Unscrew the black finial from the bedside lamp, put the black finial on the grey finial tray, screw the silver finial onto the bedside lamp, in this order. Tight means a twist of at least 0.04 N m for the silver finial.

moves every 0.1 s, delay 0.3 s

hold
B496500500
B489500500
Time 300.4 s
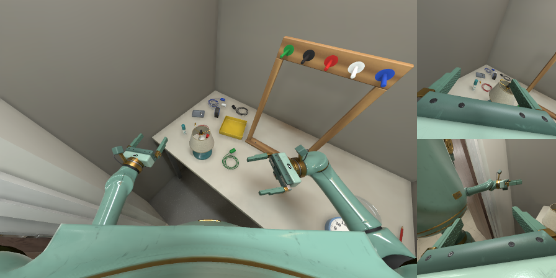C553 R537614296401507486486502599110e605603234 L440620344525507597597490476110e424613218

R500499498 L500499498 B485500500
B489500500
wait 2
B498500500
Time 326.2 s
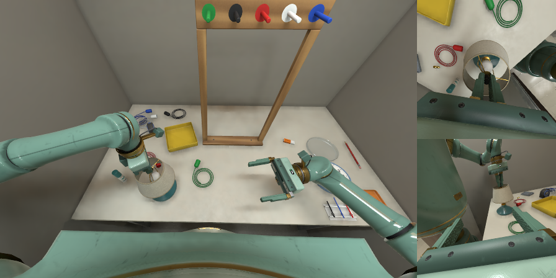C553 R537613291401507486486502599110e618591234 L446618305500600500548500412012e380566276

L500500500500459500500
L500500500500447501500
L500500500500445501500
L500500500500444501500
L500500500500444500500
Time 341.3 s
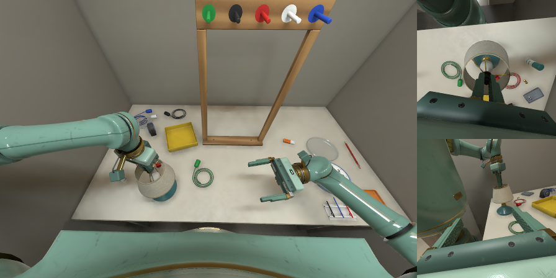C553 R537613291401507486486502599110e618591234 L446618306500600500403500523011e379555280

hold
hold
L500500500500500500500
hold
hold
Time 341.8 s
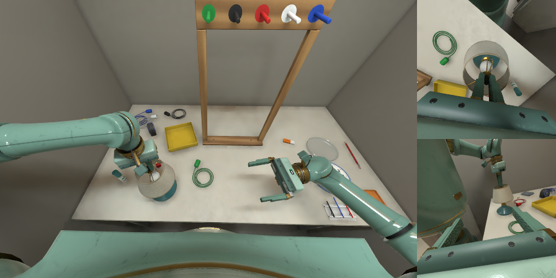C553 R537613291401507486486502599110e618591235 L446618306500600500406500465011e379554281

hold
hold
L500500500500500500510
L500500500500500500509
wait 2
L500500500500511500500
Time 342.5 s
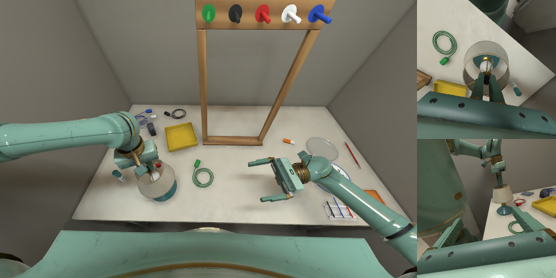C553 R537613291401507486486502599110e618591234 L446618305500600500407500464022e379554280

L500500500500532500500
L500500500500549499500
L500500500500555499500
L500500500501556499500
L500500499501557500500
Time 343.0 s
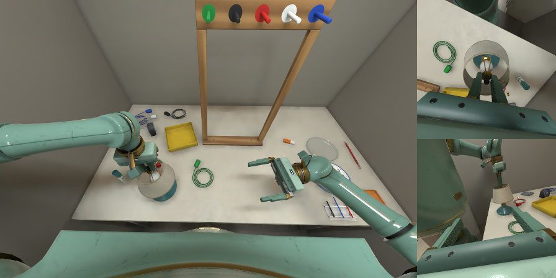C553 R537613291401507486486502599110e618591234 L446618306500600500400500495020e379555280

L500500500500556500500
L500500500500556500500
L500500500500556499500
L500499500500556499500
L500499500500556500500
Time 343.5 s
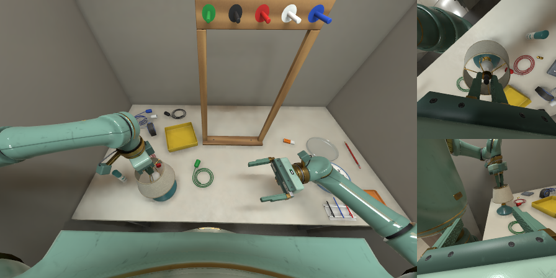C553 R537613291401507486486502599110e618591234 L446619306500600500445500583020e379557280

L500500499501556500500
L500500499500556499500
L499500500500556500500
L500500500500556500500
L500499500500556499500
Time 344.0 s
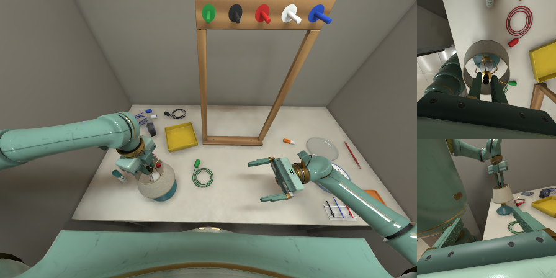C553 R537613291401507486486502599110e618591234 L446619305500600500544500590020e379559279

L500499500500556499500
L500500499501556499500
L500500499501556499500
L500499500500556500500
L500500500500556500500
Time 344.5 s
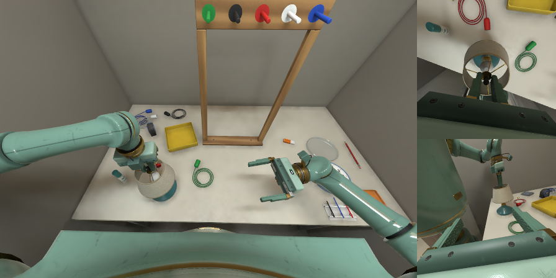C553 R537613291401507486486502599110e618591234 L446618306500600500600500507020e379561278

L500500500500556499500
L500500500500545499500
L500499500500524500500
hold
hold
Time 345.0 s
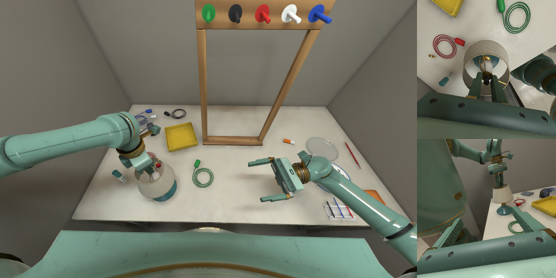C553 R537613291401507486486502599110e618591234 L446619306500600500558500419020e379563277

L500500499500499500494
hold
L500500500500500500494
hold
L500500500501500500496
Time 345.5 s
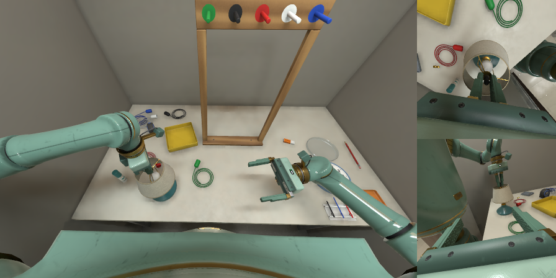C553 R537613291401507486486502599110e618591234 L446618306500600500548500412014e380564277

hold
L500500500500489500500e500503499
L500500500500468500500
L500500500500451500500
L500501500500445500500
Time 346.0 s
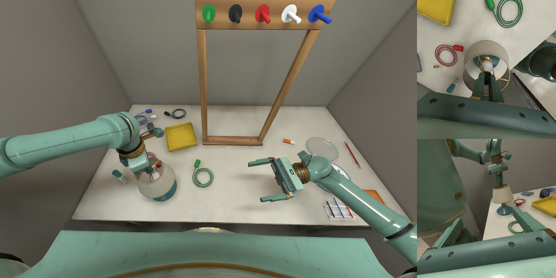C553 R537613291401507486486502599110e618591234 L446618306500600500549501413011e380564277

L500501500500444500500
L500501500500444501500
L500501500499444501500
L500501500500444500500
L500501500500444500500
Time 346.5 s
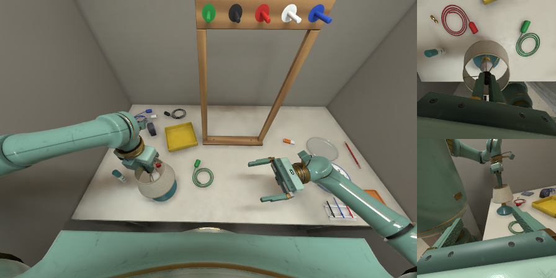C553 R537613291401507486486502599110e618591234 L446618306500600501599500486011e379562277

L500501500500444500500
L500501500500444501500
L500501500499444501500
L500501500499443500500
L501501500500444500500
